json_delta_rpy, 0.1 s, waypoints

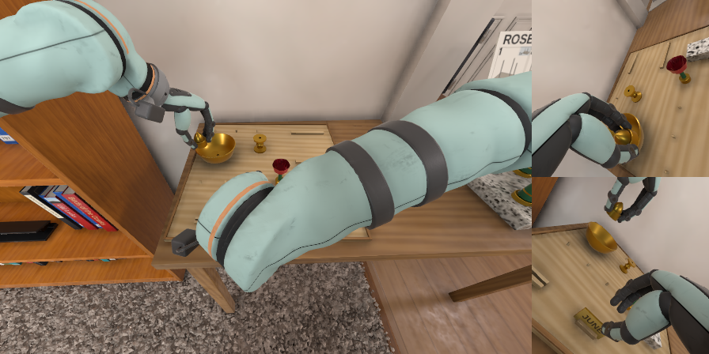R 524 21 64, 18 0 -98, 98 -1 18, 22, tips 12 22 105, 20 57 105, 6 57 105. L 637 130 130, 0 0 -100, -84 55 0, 18, tips 12 -23 104, 20 -52 105, 6 -54 105. Base. Head 0 21. Camera 319 1 368, 67 0 -74, 0 -100 0

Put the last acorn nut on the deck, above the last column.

{"right": {"position": {"x": -0.5, "y": 0.3, "z": -23.8}, "rotation": {"roll": -0.2, "pitch": 0.4, "yaw": 0.2}, "grip": 0.10, "thumb": {"thumb_x": 0.1, "thumb_y": 8.2, "thumb_z": 0.1}, "index": {"index_x": 0.0, "index_y": -8.0, "index_z": 0.1}, "middle": {"middle_x": 0.0, "middle_y": -7.0, "middle_z": 0.1}}, "left": {"position": {"x": 0.1, "y": 0.0, "z": -0.1}, "grip": 0.04, "thumb": {"thumb_x": 1.0, "thumb_y": -12.0, "thumb_z": -3.7}, "index": {"index_x": -1.0, "index_y": 5.9, "index_z": -1.5}, "middle": {"middle_x": -0.3, "middle_y": 5.9, "middle_z": -2.1}}, "head": {"pan": 0.5, "tilt": 0.5}}
